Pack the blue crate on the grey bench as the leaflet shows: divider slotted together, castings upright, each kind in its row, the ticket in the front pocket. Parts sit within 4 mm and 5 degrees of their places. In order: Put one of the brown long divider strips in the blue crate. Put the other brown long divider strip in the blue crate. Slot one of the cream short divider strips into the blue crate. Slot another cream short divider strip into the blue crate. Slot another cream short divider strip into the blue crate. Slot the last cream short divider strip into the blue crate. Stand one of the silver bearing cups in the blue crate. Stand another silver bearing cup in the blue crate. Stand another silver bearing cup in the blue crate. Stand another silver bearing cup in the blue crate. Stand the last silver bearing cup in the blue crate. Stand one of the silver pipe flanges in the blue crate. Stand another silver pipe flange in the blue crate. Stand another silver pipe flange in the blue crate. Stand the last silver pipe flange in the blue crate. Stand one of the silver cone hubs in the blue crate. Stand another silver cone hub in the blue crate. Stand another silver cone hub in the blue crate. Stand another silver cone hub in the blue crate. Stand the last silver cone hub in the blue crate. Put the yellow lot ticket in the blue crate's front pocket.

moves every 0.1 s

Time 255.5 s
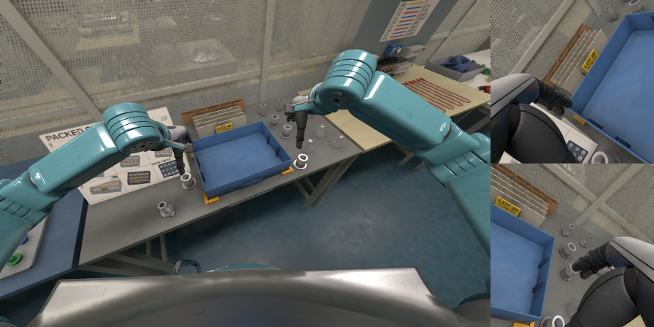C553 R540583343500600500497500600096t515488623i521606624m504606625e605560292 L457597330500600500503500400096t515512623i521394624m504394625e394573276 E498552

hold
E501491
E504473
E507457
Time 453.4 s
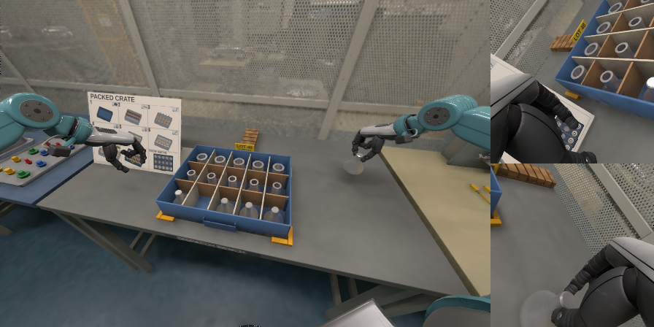C542 R600586358500600500469500595007t515531624i515563625m507543567e633542267 L417584342500600500437500422020t515478624i515429625m507457574e387542256 E482541

R467472493m500500497
R453487489
R444496487500499500500
R441499487m500501498
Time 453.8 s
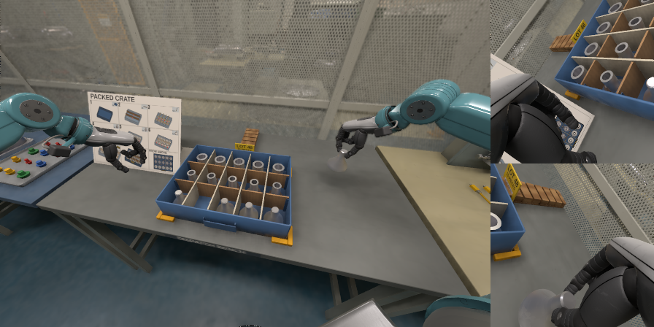C542 R579581353500600500468500595007t515531624i515563625m507544564e631541271 L417584342500600500437500422020t515478624i515429625m507457574e387542256 E482541

R441500487
R440500486499500500500
R440499486e481497536
R440500486e476494538
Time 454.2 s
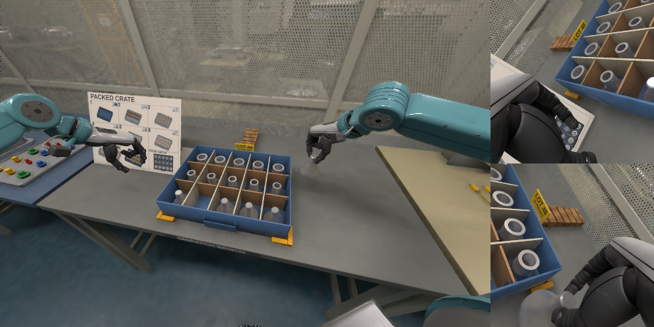C542 R553581347500600500468500595008t515531624i515563625m507544563e625542285 L417585342500600500437500422020t515478624i515429625m507457574e387543256 E482541

R441499486
R441500486
R441500487
R440499487e455495539
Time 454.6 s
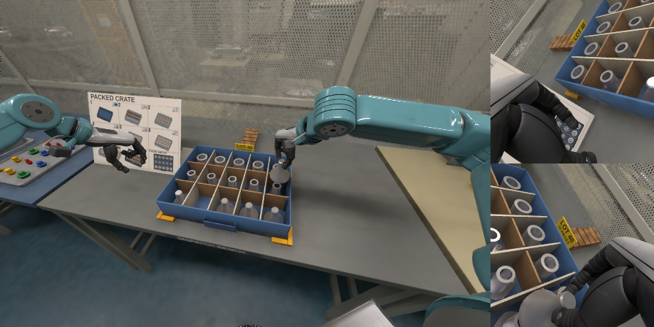C542 R527582341500600499468501595008t515531624i515563625m507544563e610540302 L417585342500600500437500422020t515478624i515429625m507457574e388543256 E482541

R440499486e449493536
R441499486e446494531
R441499486e442495526
R441500486e439496521 L500500500
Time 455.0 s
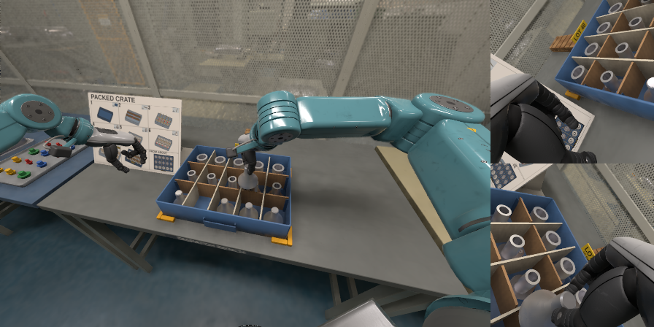C542 R502582336500600499468501595008t515531624i515563625m507544563e586538316 L417585343500600500437500422020t515478624i515429625m507457574e387543256 E482541

R441500487
R440499487
R444499487
R449499487e447496499
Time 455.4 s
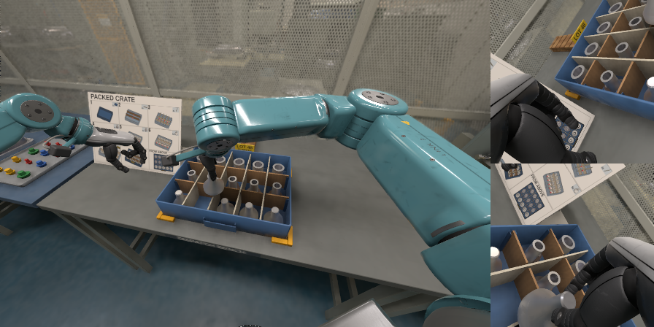C542 R477581330500600499469501595008t515531624i515563625m507544563e560537321 L417585343500600500437500422020t515478624i515429625m507457574e388543256 E482541

R461502491
R477508495
R490509498
R497504499
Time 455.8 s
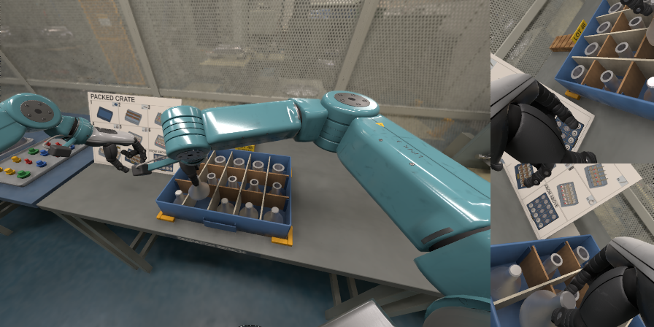C542 R468584328500600499468501595008t515531624i515563625m507544563e548538320 L417585342500600500437500422020t515478624i515429625m507457574e388543256 E482541

hold
hold
hold
R501510502501500500500
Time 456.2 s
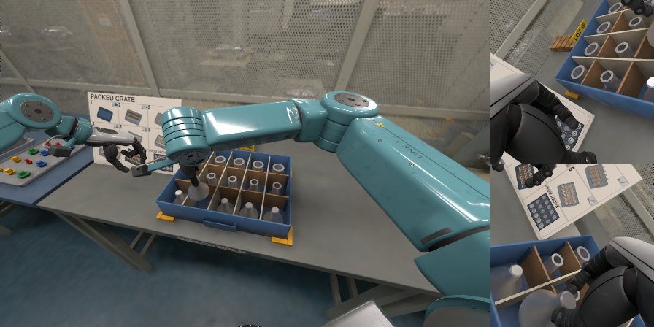C542 R468585328500600500468500595008t515531624i515563625m507544563e548538320 L417585343500600500437500422020t515478624i515429625m507457574e388543256 E482541

R501521504
R501529503
R500530501
R500531500
